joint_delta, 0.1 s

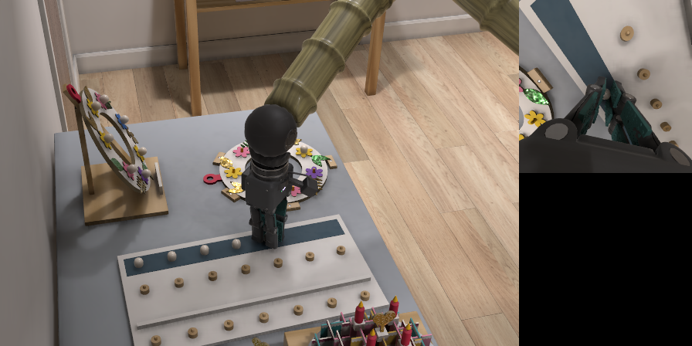R joints 121 39 51 110 107 66 -95, 699 -162 28, 0 -1 -100, 42 91 0, 11. Torso joints 501. Camera 617 842 961, 8 -78 -62, -99 -11 1

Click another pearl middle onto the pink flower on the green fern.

R504501502500504505498489
